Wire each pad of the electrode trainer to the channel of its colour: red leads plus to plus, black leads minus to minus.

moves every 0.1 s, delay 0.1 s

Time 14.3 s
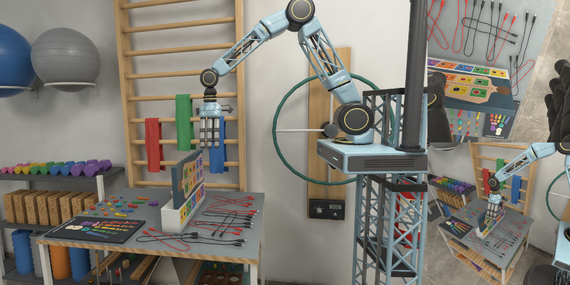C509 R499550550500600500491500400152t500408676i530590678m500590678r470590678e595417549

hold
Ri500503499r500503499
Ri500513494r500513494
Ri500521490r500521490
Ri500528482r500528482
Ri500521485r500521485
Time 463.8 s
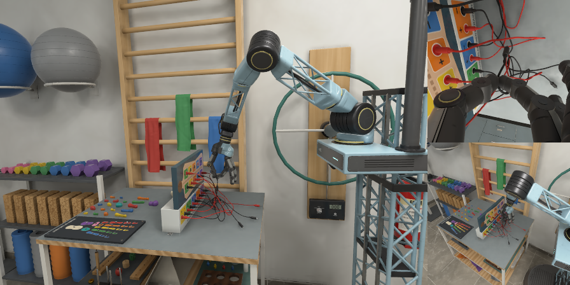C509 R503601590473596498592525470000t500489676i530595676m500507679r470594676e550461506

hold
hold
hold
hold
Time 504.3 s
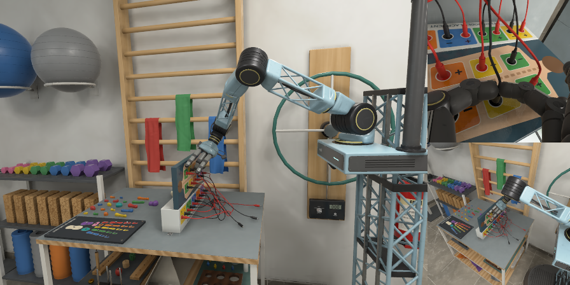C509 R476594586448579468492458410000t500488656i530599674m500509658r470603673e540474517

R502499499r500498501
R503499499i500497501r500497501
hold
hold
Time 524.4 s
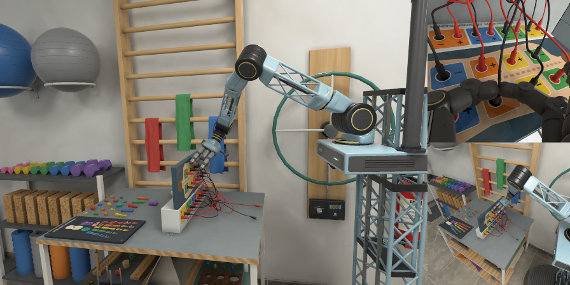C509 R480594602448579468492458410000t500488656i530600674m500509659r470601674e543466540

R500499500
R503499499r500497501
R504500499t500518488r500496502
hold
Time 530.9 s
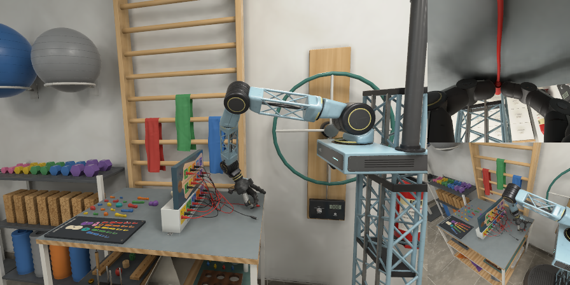C509 R557654611552585487540490591006t500484657i530624657m500512660r470625657e530502552

Ri500499501m500498498r500499501
R500501501t500501500i500493506m500496497r500495505
R500498501t500501500r500492507
R500494501i500492506r500491507
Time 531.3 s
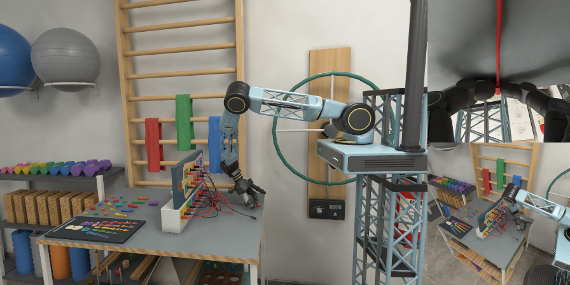C509 R557654611552585487540489591005t500483657i530621660m500512659r470623659e530502552

R500490500i500492506m500497499r500492506
R500488500i500492506m500498500
R501492500i500493505r500495503
R501496500i500496503
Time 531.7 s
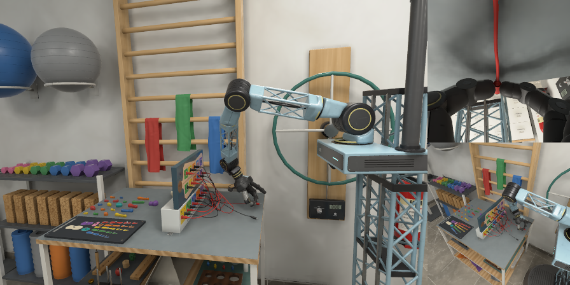C509 R557650612552585488540489591005t500483657i530612667m500511660r470614666e530499551

Rt500502499i500499500r500496502
Rr500499501
hold
R499496500500502500500t500504498m500495497r500501500
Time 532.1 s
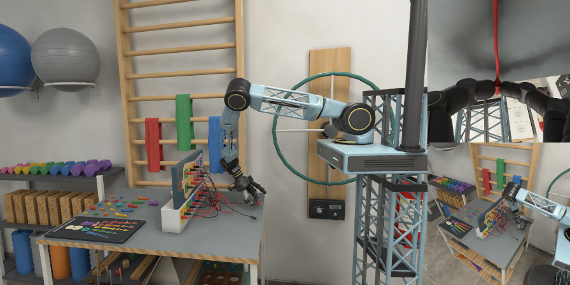C509 R557649611552585487540489591005t500483657i530610668m500511660r470610668e530499551

R498489500500506500500t500506497i500498502m500490495r500497502
R497475500501512500500t500508496i500493504m500488493r500495503
R495460499502519499500i500492505r500494504
R492451499503525498500t500509495i500492504m500486492r500493504
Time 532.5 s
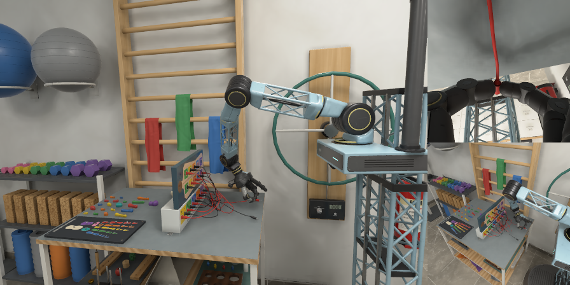C509 R556640611550585481554487583004t500483657i530605671m500511660r470607671e532492551

R489452499502529498500i500493504r500494503
R488459500502532498500t500510494i500496502m500485491r500497501
R486467502502535497500t500511494i500499501m500484491r500498501
R485472501501536496500i500502499m500483490
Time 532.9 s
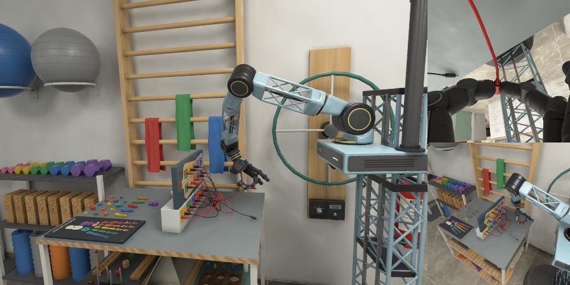C509 R552625611542585467580483558004t500484657i530599674m500511660r470601673e535484553

R484474502501536496500t500512493i500503498r500501499
R484475501501536496500i500503498m500481488r500502499e506491513
R484475501500537496500e507489511
R483476501500537497500t500512492m500480487e508488511
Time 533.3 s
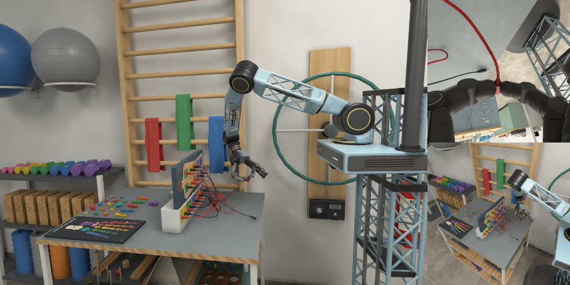C509 R544613610523584450597476506004t500484658i530602672m500511661r470603672e538478559

R482476502499537497500e509485509
R480478501499536497500t500513492i500499501m500479486r500499500e508487507
R476480501498536496500
R473482501498536496500t500514491i500498501m500477485r500498501
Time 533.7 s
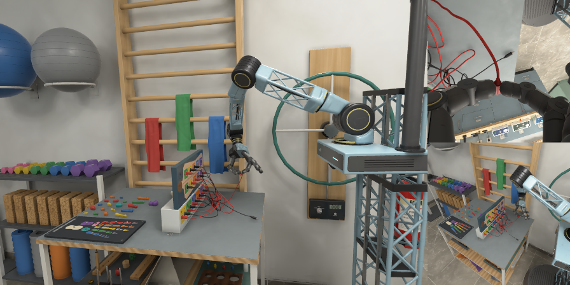C509 R535604611500583444586471458004t500484658i530602673m500511661r470602673e542473561

R471483501497536497500
R470483501497536498500t500515490i500497501m500476484r500498501
R470483502497536498500r500497501
R469484502497536498500t500516490i500498501m500475483r500497501
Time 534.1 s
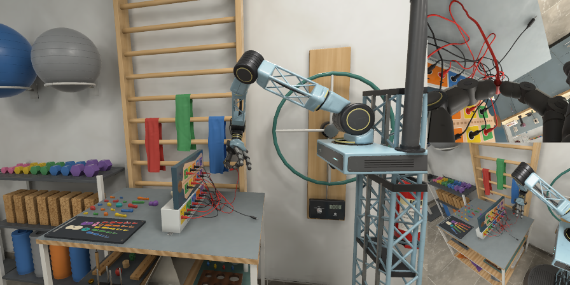C509 R524598612479581446558466426004t500484658i530600674m500511661r470601673e544468561

R467486503497535499500e505487486
R463491505497535499500t500517489i500498501m500474481r500498501
R459495508497534499500i500497502m500473480r500498501
R457500509497530500500
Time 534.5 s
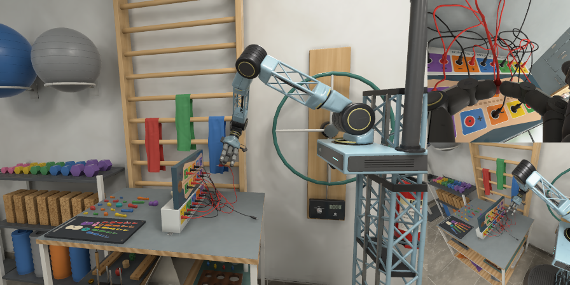C509 R507593614455580460510460409004t500484658i530598675m500511661r470597675e546463554

R458503510498523501500t500517488i500497501r500498501
R465505508499515501500
R475505506500508501500
R486504503
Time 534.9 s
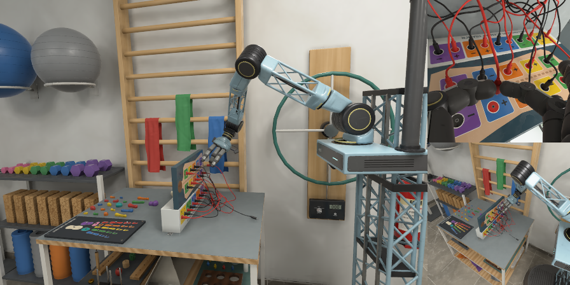C509 R494594618447579469489458410004t500484658i530594676m500511661r470596675e545464552

R494502501500501500500
Rt500514490i500498501m500477484r500497501
Rt500511493i500495502m500482489r500494503
R500500500501500501500t500508495i500496502m500486492
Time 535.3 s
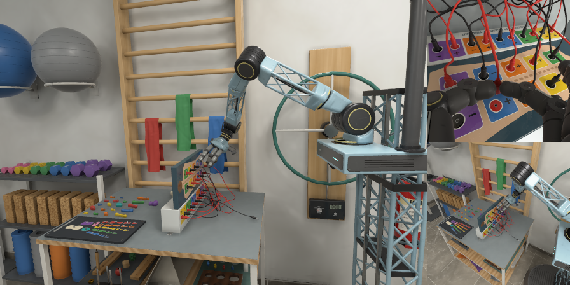C509 R491595618446579470488458410004t500484658i530594676m500511661r470595676e544465552

R500500500i500499501r500498501
Ri500502500r500501499
R500499500
R496494504500497500500i500502499r500503499e498503502
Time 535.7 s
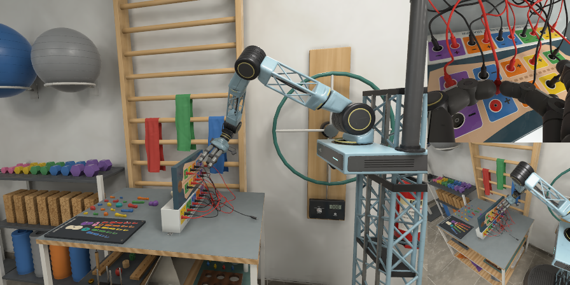C509 R491595618446579471488458410004t500484658i530593677m500511661r470592677e544465552

R492490508500495500500
R489491508
R490497505
R492500501
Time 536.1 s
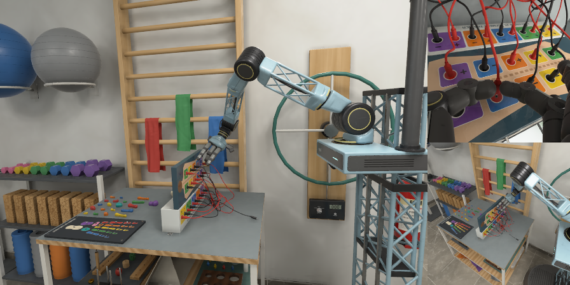C509 R488592621447579468492458409004t500484658i530594677m500511661r470594676e544466553

R494501500
hold
hold
hold
R498500500
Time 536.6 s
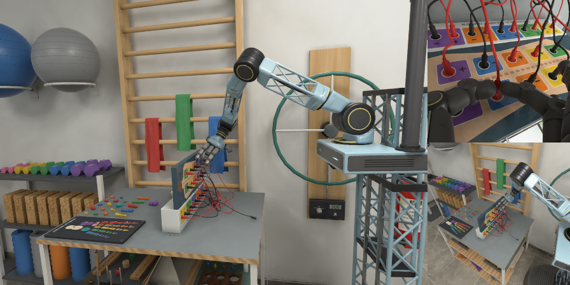C509 R486592621447579469492458409004t500484658i530594676m500511661r470594677e543467554

R496501500499501500500
R495501500
R496501500
R497500500
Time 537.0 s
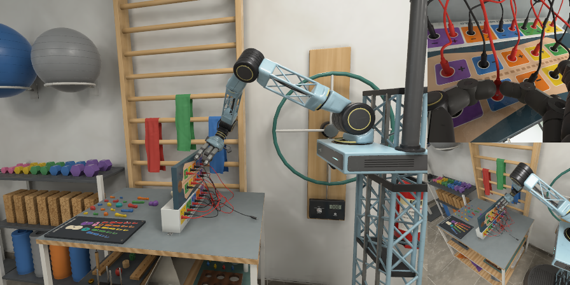C509 R485592621447578468491457410004t500484658i530594676m500511661r470594677e543467554

Rt500510493m500484490
Rt500512492m500481488
Rt500513491m500479486
Rt500515490m500476484
Rt500517488m500473480
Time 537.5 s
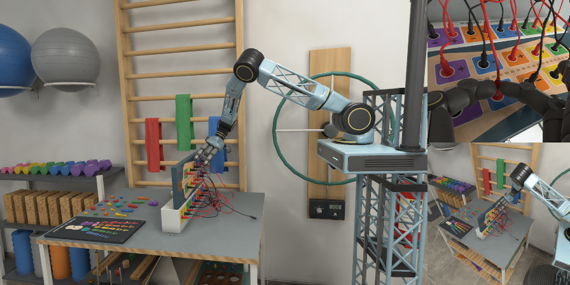C509 R485593621447578468491457410004t500484658i530594676m500512661r470594677e543467554

hold
R498499500501499501500
R498498499501497501500
R497498498500496501500
R497498497500497501500
R496499498
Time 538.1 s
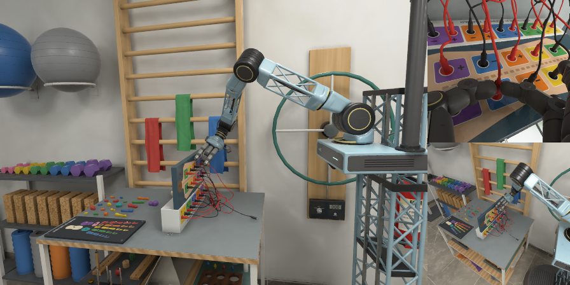C509 R485592621447578467494458409004t500485657i530594676m500512662r470594677e543467554

R495499498500499501500
R494500499t500515491m500471479
R493500500
R494499500
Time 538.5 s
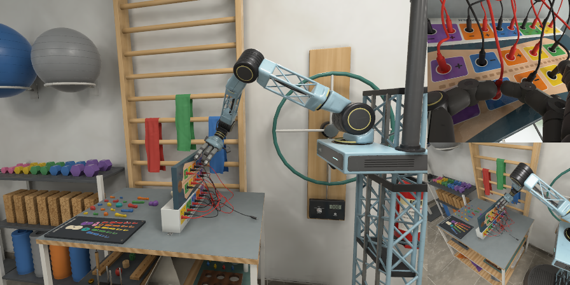C509 R483592621447578466495458409003t500486656i530594676m500512662r470594677e543468555

hold
hold
Rm500471478
hold
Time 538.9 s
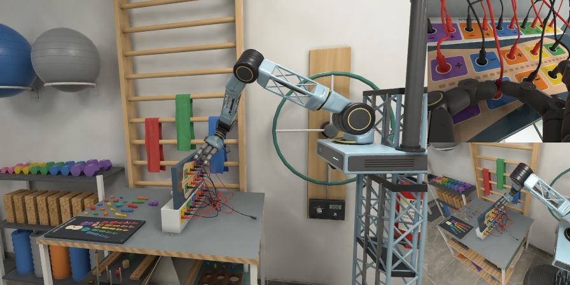C509 R483592621447578466495458409004t500486656i530594676m500512662r470594677e543468555

Rt500516491m500469475
R495500499t500517490m500468473
R494500499m500467473
hold
R495500499t500513493m500474481
R496500499t500505498m500490495
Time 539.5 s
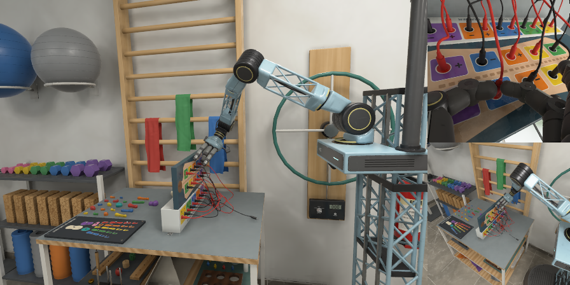C509 R483592621447578466495458409004t500486656i530594676m500512662r470594677e543468555

Rt500499500m500500501
Rm500501500
R497500499t500498500
Rm500502500
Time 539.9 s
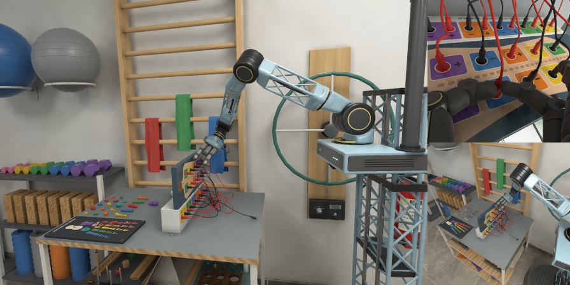C509 R482592621447578466496458409005t500485656i530594676m500513662r470594677e543468555

Rt500496500m500504500
Rt500494500i500510495m500507499r500509496
Rt500495501i500519489m500505498r500515492
Rt500498502i500523487m500502499r500528482
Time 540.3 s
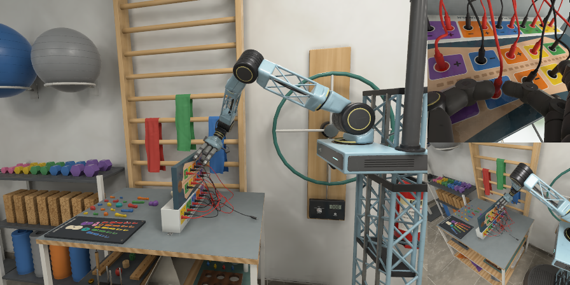C509 R482592620447577466497458409011t500482656i530595676m500516662r470595676e543468555

R501500500i500519487m500500499r500525482
R509503497500502498500t500501501i500513490r500517487
R515506495500503497500r500507494
R512506495i500507494
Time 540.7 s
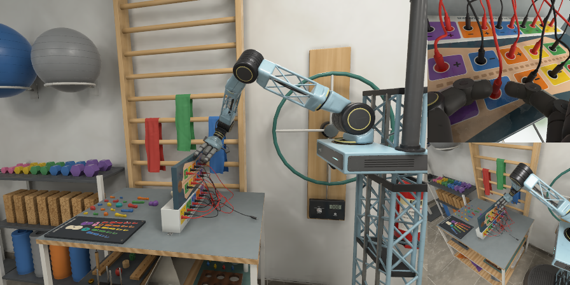C509 R483593620447578466495458409016t500479658i530618663m500518661r470622659e543468554

R504504498
Ri500503497
Ri500503497
hold
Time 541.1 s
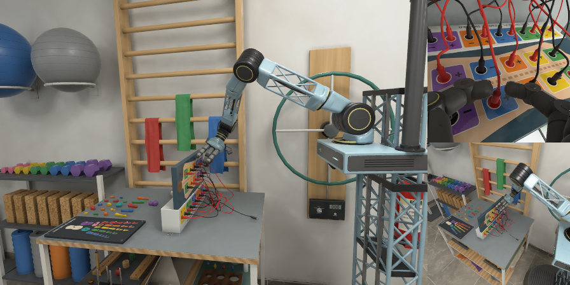C509 R486595619448579467493458410015t500480657i530621660m500518660r470624657e543468553

Rt500503501m500496500
Rt500505501m500495500
Rt500505500m500495499
Rt500504500m500494500
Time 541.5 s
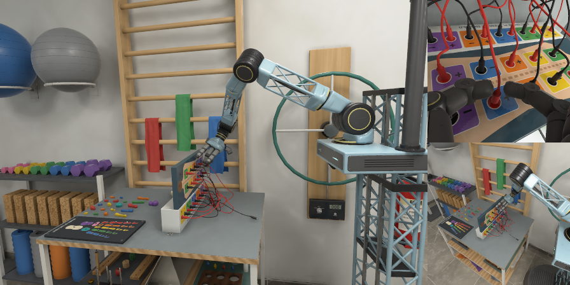C509 R486595619448579467493458410009t500482658i530621660m500515660r470624657e543468553

Rt500504500m500495500
Rt500504500m500495500
Rt500499499m500499499
Rt500507495i500502498m500487492r500497503
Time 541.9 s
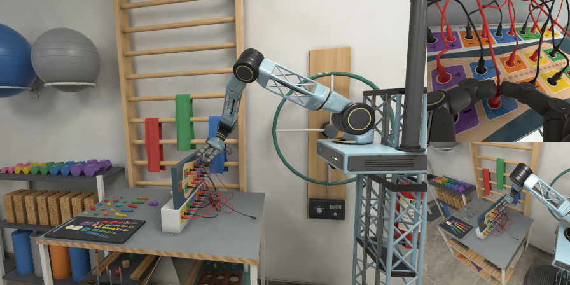C509 R486594619448579468493458410002t500486659i530621660m500511661r470624657e543468553

Rt500514490i500499501m500476484r500495504
Rt500520487i500495504m500470477r500493506
R499500501i500493506r500492506
R495499501i500492506m500472479r500492506
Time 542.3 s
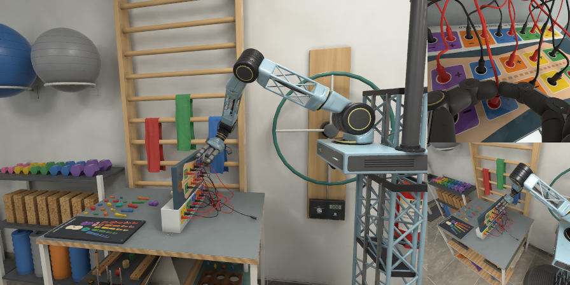C509 R486595619448579467493458410000t500487657i530619662m500508659r470620660e543468553

R491498502i500493505r500492506
R487498502i500495503r500492505
R486499502i500498501r500492505
R486500502r500492505
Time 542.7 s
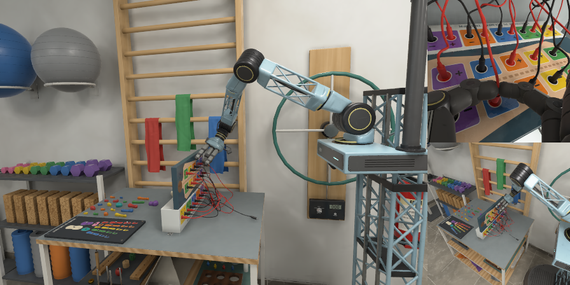C509 R484594619448579468492458410000t500488656i530606672m500509659r470610668e542468554

R487498503r500492505
R486498503r500492505
R489498502r500491504
R494498501
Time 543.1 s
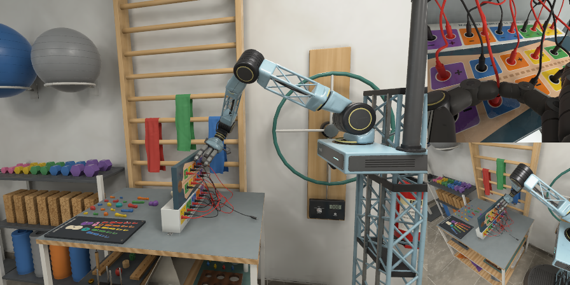C509 R484594619448579468492458410000t500488656i530603673m500509658r470600674e542468554

R498499501
R501499500
R502499500500499499500e499502497
hold
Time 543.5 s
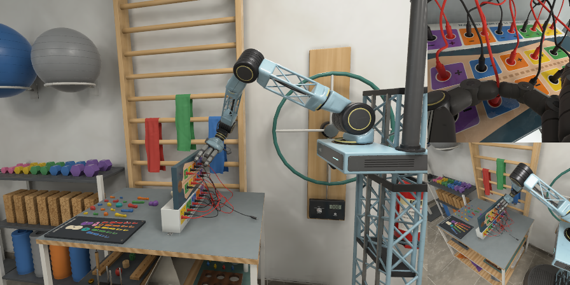C509 R485594619447579468493458410000t500488656i530603673m500508659r470595676e543468553

hold
Rt500516489m500473481r500499501
Rt500513492i500503498m500477485r500496502
Rt500512493i500504498m500480488r500494503
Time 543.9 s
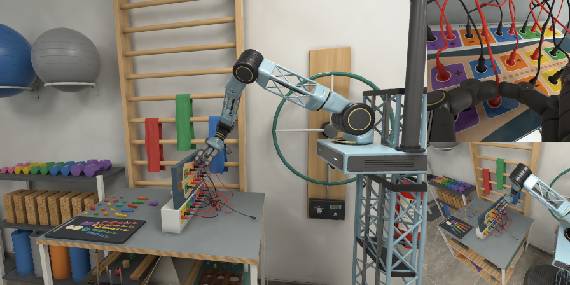C509 R485594619448579467493458410000t500488657i530603673m500508659r470595676e542468553

Rt500507496i500509494m500486492r500504498
Rt500499499i500516488m500499498r500520489
Rt500493501i500512491m500509501r500522488
Rt500492501i500510492m500510501r500526483
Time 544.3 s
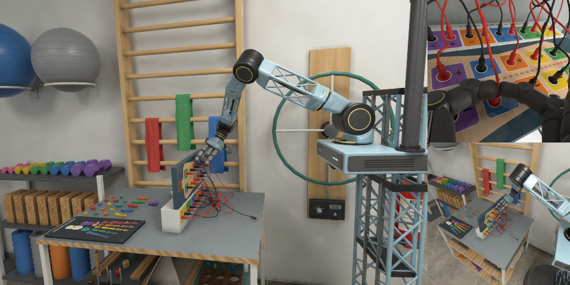C509 R485594619448579467493458410000t500486657i530613667m500510659r470602672e542468553

Rt500492501i500510492m500510501r500518487
Rt500496500m500505500r500511492
Rm500501500r500505496
R501499499t500501500
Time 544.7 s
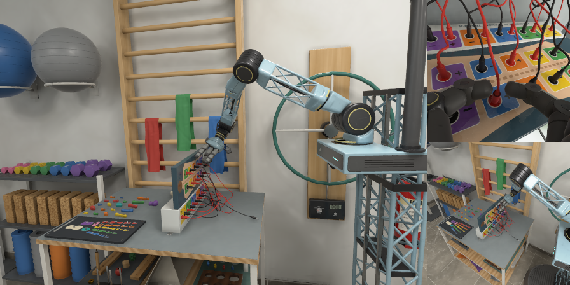C509 R485594619448579467493458410017t500479658i530623658m500519660r470623658e542468553

R506495498m500499500
R514489496500498500500r500502498
R527482491501493500500
R537480486501487500500
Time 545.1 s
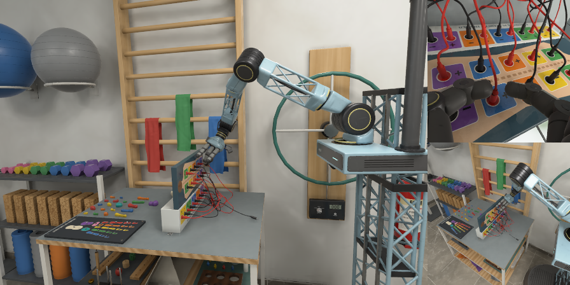C509 R489591618449579467494458409016t500480658i530625657m500519660r470622659e545464552

R542484482502479499500
R542491479503472499500
R538497478504467499500
R536500477504465499500e499500495
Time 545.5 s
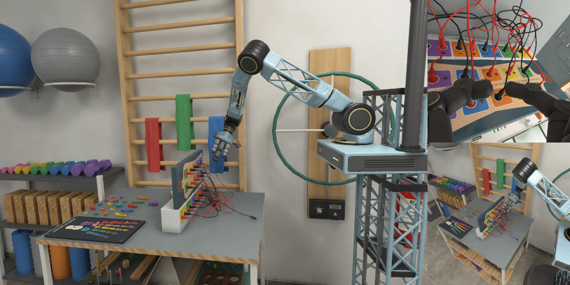C509 R505586610461581456522462410015t500480658i530625657m500519660r470623659e549458551

R532500478504464500500e498501492
R529501479504464500500
R525505479504464500500
R522510480503464501500
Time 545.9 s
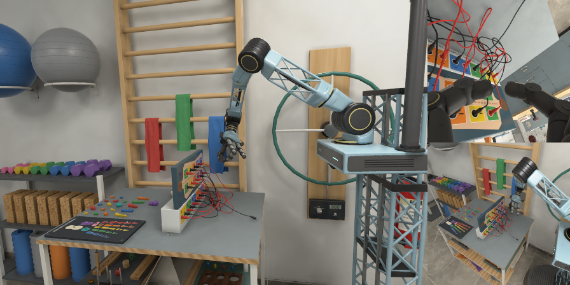C509 R518586601484584448563468429015t500480658i530625657m500519660r470623659e548458547

R519519480503464502500
R517527481503465502500
R517534481503465502500
R516537481503466503500e488519482
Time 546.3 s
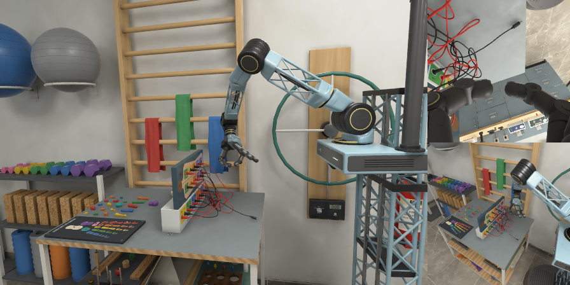C509 R525593594504585448588473461015t500480658i530625657m500519660r470623659e546460544

R516538481502466503500
R517537481502467503500
R516537481501467504500
R516537482501467504500
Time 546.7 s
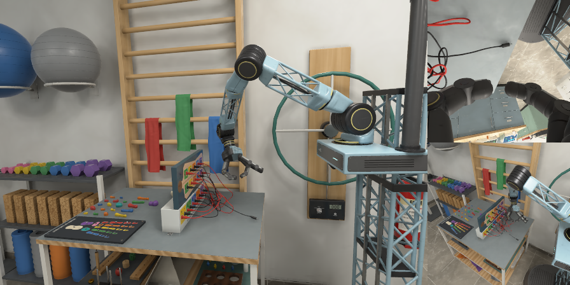C509 R533610586524588458597478511015t500480658i530625657m500519660r470623659e541468535

R515537482501467504500
R516537481500466504500
R516537481500467504500
R516536482499467504500
